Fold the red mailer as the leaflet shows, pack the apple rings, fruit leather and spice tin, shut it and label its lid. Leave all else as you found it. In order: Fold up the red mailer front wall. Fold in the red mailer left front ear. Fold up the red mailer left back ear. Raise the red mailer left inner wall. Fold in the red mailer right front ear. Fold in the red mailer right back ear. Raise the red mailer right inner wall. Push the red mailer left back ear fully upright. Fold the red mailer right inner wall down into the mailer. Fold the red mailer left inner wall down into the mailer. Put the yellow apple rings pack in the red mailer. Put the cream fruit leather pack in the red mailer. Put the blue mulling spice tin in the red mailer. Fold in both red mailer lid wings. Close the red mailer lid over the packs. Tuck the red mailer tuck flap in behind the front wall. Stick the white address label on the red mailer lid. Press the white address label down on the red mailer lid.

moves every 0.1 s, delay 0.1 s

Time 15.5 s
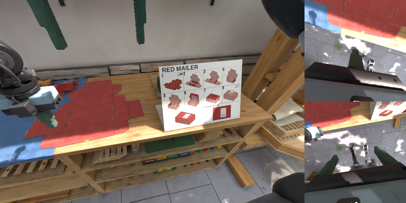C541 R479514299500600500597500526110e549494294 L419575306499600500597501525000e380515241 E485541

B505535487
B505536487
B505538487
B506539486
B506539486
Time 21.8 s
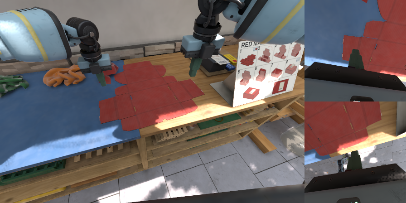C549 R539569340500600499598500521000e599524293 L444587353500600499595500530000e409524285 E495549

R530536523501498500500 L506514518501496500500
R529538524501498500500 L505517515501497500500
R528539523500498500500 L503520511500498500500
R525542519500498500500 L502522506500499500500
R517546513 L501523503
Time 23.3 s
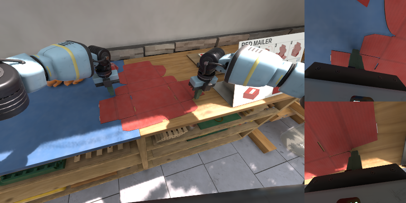C549 R556614352500600500596500527000e604546292 L443612360500600500594500534000e418540290 E495549

R495508500 L503505496
R494502494 L502501496501502500500
R493503485 L498501495500503500500
R492503475 L496501492500504500500
R491503467 L496501489500506500500
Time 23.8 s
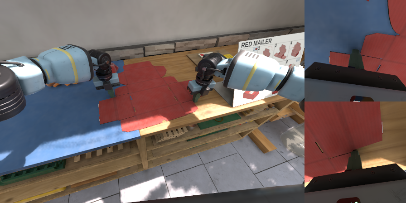C549 R554615348501600501596499526000e606547291 L443614358500600501595500531000e415539289 E495549

R490503463498502500500 L496501488499506500500
R490503463499504500500 L496501488499506500500
R489503463499505501500 L496501489499506500500
R489503462499506501500 L497501489499507500500
R489503463498506501500 L497500489499506500500
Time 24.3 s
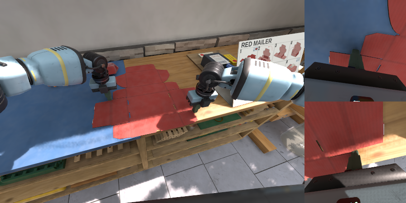C549 R550615330501600502598499519000e613547287 L441614353500600501598500520000e408537287 E495549

R489503464498506501500 L498500488499506499500
R490503467498505500500 L498500490500505499500
R491503471498504500500 L499500492500505500500
R494500477499503501500 L499497496
R498495484499502501500e504495497 L498491498499502499500
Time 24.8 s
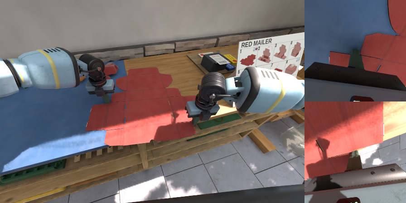C549 R546615315501600501599499511000e616547284 L439613348499600500599501511000e403536285 E495549

R501478491 L497476501
R501465496 L497466502
R501473499 L499474501
L500491500
hold
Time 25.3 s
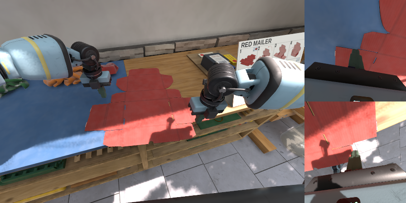C549 R546604313500600500599500510000e618542283 L439602349500600500599500510000e402531284 E495549

hold
R486500508500500500540 L510500482502500501540
R472500517500500500540 L521500465504500501540e485483489
R466500520500500500540e468499523 L524499458504500500540
R467500520500500500540e466498521 L525499457504499500540
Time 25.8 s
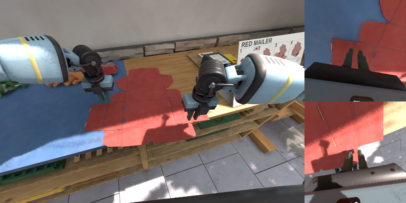C549 R537604318501600500599500510031e609542290 L446602337499600504599500510031e397525280 E495549

R467500521500499500540 L525499458504499500540
R467502520500499500540 L525501457503500500531
R467501520500500501537 L525500458503500500500
R467501520 L526499458504500500500
R470503519 L526499458504500500500
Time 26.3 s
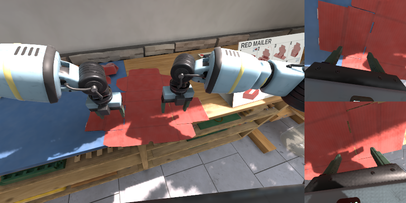C549 R519606329500600499599500511096e590544299 L459603314499599512599500511076e396519278 E495549

R473506517501499500500 L525500458504500501500
R480512513 L525500458504500501500e517490506
R488518508 L525501459504500500500e520490507
R495520503 L524506462506500500500
R499518501 L522512468509500501500
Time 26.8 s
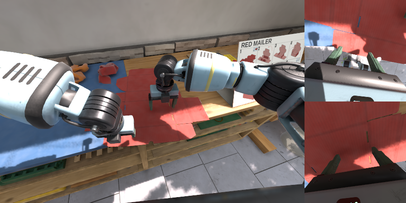C549 R510613335500600500599500511096e579548301 L474604291497597523599500511076e406515281 E495549

R500515501 L517521479513499502500
R501512500 L512527490516499502500
R501515500 L508531497517500501500
R501519500 L506529500515500501500
L504518501509500500500
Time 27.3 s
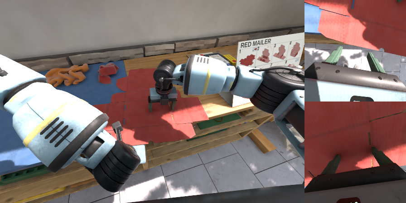C549 R510615336500600500599500511097e579549302 L479618287494587548599500512076e426526291 E495549

L502506502504500500500
L500501503
hold
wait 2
L499501503
L499501504
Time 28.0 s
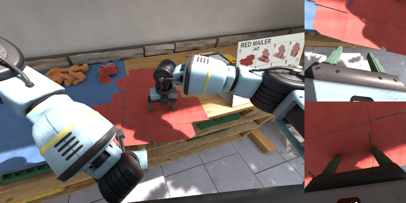C549 R510615336500600500599500511097e579549302 L479619287494586550599500512076e428528291 E495549

hold
hold
hold
L499497514
L497491524e489485495
Re499505500 L497479525499500500500e485475493
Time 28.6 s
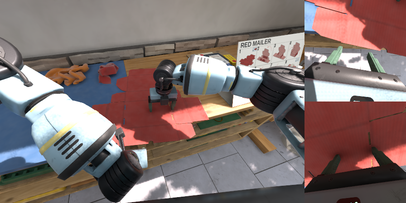C549 R510615336500600500599500511097e579549302 L479618291494586550599500512076e425525290 E495549

L498469523498500500500e483468489
R500502502500500500500 L500501502500500500500
hold
R500502501500500500500 L501511495
hold
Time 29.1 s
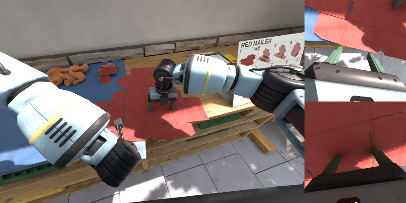C549 R510614336500600500599500510096e578548302 L478615292494587549599501511076e424522289 E495549

hold
R501502500 L500500498
R501504500 L501504493
R501506500 L501507488
R501507498500499500500 L501509485
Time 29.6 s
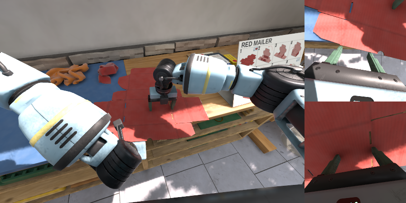C549 R510614336500600501599500510096e578549302 L478616291494587549599501511076e426523290 E495549

R501508495500498500500 L501509486501500499500
R501508492 L501506491
R500508490499497500500 L501502497
R500508490 L501501499
R500509491498498500500
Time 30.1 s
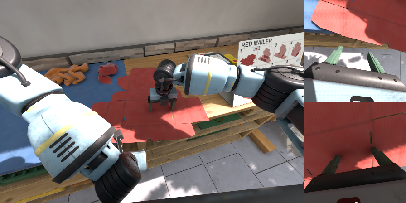C549 R510614334500600502599500513096e580548301 L479618286495587550599500511076e428527290 E495549

R500510494
R500512495
hold
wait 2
R501512496499499500500
L500500500
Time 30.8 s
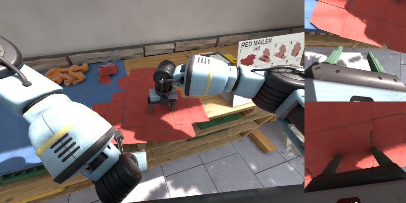C549 R509614334500600502599500514096e580549301 L479619286495587549599500511076e428527291 E495549

L500500499
L500500499
hold
hold
R501513497 L498501508
R501514498 L496501515500501500500
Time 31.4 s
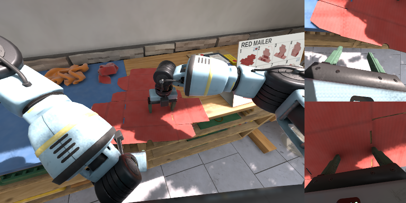C549 R509614334500600502599500514096e580549302 L479618285495587549599500511076e428527291 E495549

L496501517500502500500
R501514499 L497499516
L498494512
L499488509
L499486507
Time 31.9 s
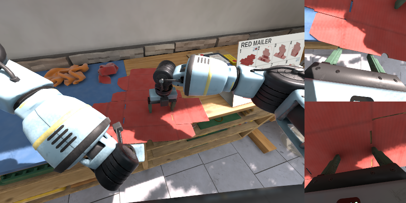C549 R509614334500600501599500514096e579549302 L477617293496587550600500509076e423523289 E495549

L499486508
L499486510
L499487512
L499488513499500500500
L499489513498500500500
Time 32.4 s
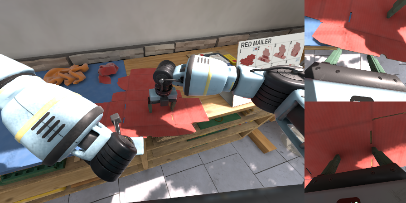C549 R509614334500600501599500513096e579549302 L477609295496587549600500509076e419517287 E495549

L499493511
R501514498
hold
hold
L498496509493499500500
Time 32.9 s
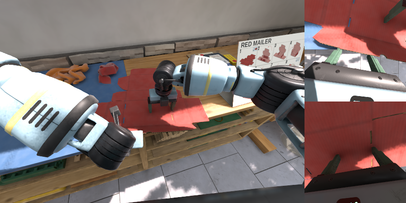C549 R509614334500600501599500513096e579549302 L477607297496588547600500508076e417515286 E495549

L497491514485499500500
L497488518482499499500e484488490
L498489518481499499500
L499490519481499498500
L499491519482499498500
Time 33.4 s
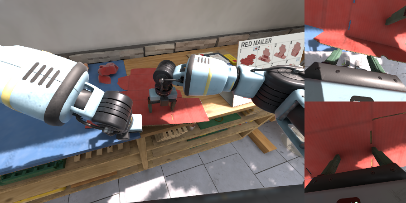C549 R509614334500600501599500513096e579549302 L476601303497598522600501509076e410512282 E495549

L498493522484499498500
L498496526488500499500
L498501526493500499500
L498505524
L498507519
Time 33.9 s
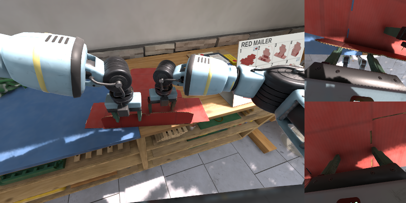C549 R509614334500600501599500513096e579549302 L475599314500600500600500508076e410518285 E495549

L499507513
L499505507e504498501
L497503500e501495499
L487501484e486494493
L475502468e471494486
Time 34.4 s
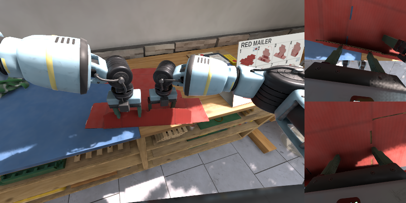C549 R509614334500600501599500513096e579549302 L474601317500600500600500508076e409518284 E495549

L466501463e463492480
L461502465e461492476
L456502472e459497473
L453503482e455510471
L458502500e463516476
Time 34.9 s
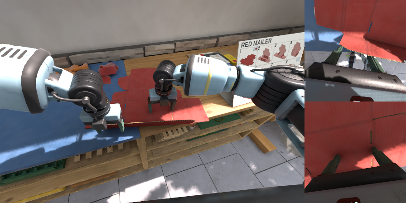C549 R509614334500600501599500513096e579549302 L454602299500600501600500509076e387517271 E495549

L468500516e479514486
L487492528e499504500
L506487531e515496512
L521488531
L530492528
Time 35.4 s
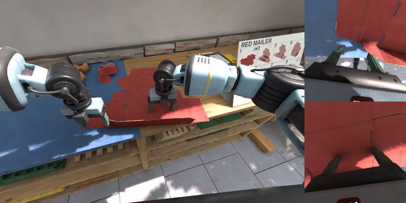C549 R509614334500600501599500513096e579549302 L447598311500600500600500509076e387519271 E495549

L532497521
L528500514
L521502507
L514503501
L507503499
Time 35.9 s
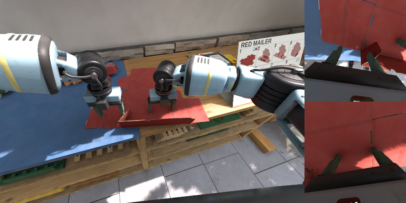C549 R509614334500600501599500513096e579549302 L460597317500600500600500509076e397520279 E495549

hold
hold
hold
hold
hold
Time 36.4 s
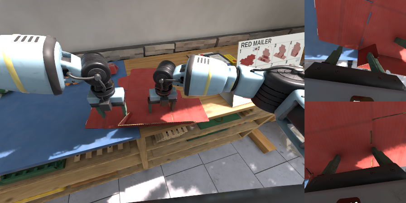C549 R509614334500600501599500513096e579549302 L460597316500600500600500509076e398520279 E495549

L500502502
hold
hold
hold
L496500522e508499504
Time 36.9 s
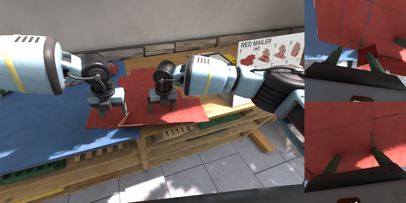C549 R509614334500600501599500513096e579549302 L460598317500600500600500509076e398520279 E495549

L491499542
L489502551
L489507549500501499500
L489511548500501498500
L490514546500500497500
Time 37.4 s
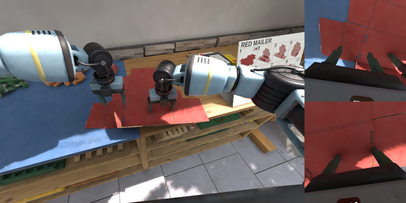C549 R509614334500600501599500513096e579549302 L455598338501600500600499508076e405526285 E495549

L491517542501500497500
L493521535501500498500
L496525522
L498527510
L499522504
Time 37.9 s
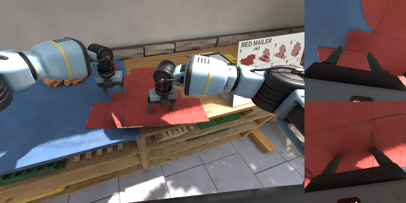C549 R509614334500600501599500513096e579549302 L452610355505600500600495508076e414538289 E495549

L500515501
L501508501
L500504501500500499500
hold
hold
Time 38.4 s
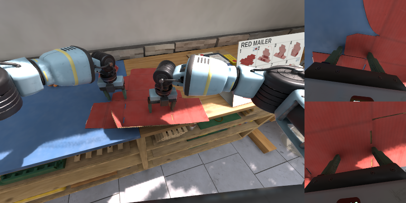C549 R509614334500600501599500513096e579549302 L451613355505600501600495508076e414540289 E495549

L504504501
L508504502
L509504502
L508502502
L506495501500500493500e493497498
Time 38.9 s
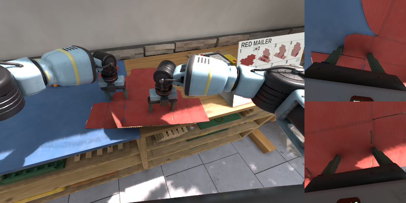C549 R510614334500600501599500513096e579549302 L453613355504600501600496508077e416540290 E495549

L505486501501500487500e482495495
L507478501501500483500e477495492
L510475502501501481500
L513474502501501479500
L515475502501500480500
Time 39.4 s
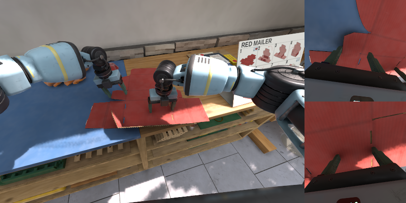C549 R510614334500600501599500513096e580549302 L455603356528596502596472508078e405538286 E495549

L514478502501500485500
L510484501501500490500
L496496500500500492500
L482508500500501494500
L479521500500500496500
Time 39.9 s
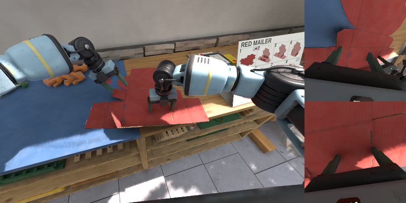C549 R509614334500600501599500513096e579549302 L456596355547588504588453507076e399541283 E495549

L486527500500500497500
L493528500
L499522501
L506512501
L510503501
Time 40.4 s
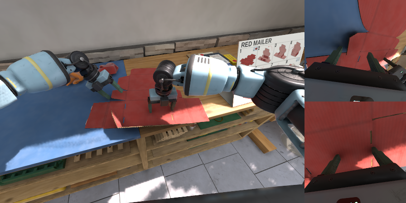C549 R509614334500600501599500513096e579549302 L451607355550587504586450507076e398547282 E495549

L515491502e506491503
L517481503500500501500
L521478504500500506500
L525484503499500511500
L526490504498500515500
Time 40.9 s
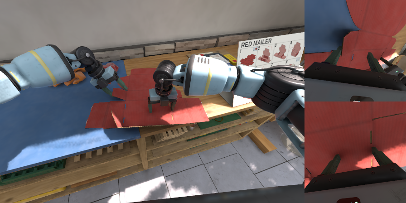C549 R510614334500600501599500513096e579549302 L460600356544590504589455507076e405540286 E495549

L523496506499500518500
L521500510499500517500
L520502513499500514500
L520504514499500509500
L520505513
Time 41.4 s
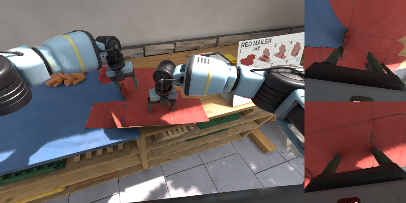C549 R509614334500600501599500513096e579549302 L471598360518598501598482508076e429537292 E495549

L516506509
L512506505
L506505503
hold
hold
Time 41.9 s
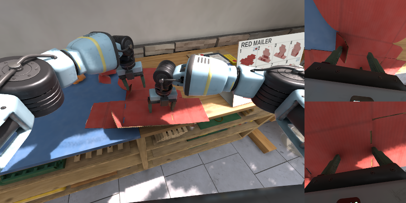C549 R509614334500600501599500513096e579549302 L478600363516599501598484508076e437539293 E495549

L500501501
L497501501500500500460
L482502501500500505460
L467502501499500510460
L462502501499500512460
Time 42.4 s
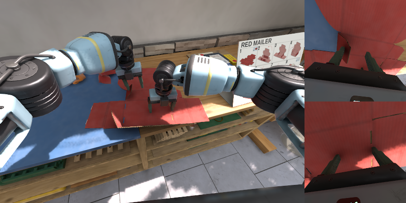C549 R509614334500600501599500513096e579549302 L470601363509600501599491508042e434538293 E495549

L466502501499500510460
L479502501499500506473
hold
L499501501500500501500
hold
